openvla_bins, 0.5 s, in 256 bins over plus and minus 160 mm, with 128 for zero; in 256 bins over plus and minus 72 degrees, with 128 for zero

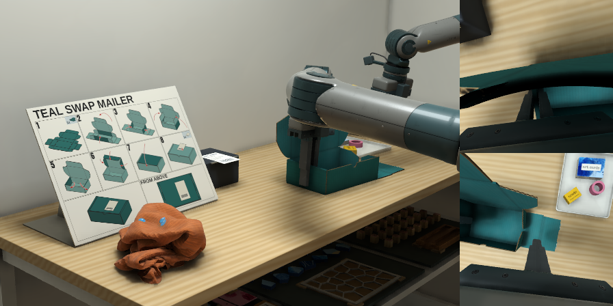R 416 -46 1953, -15 93 32, 72 -12 69, 0. L 198 70 1815, -7 98 21, 74 -10 67, 11. Base. Camera 554, 1 -97 -26

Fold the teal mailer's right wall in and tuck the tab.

153 172 184 124 131 123 1 128 128 128 128 128 128 16 128 128 128
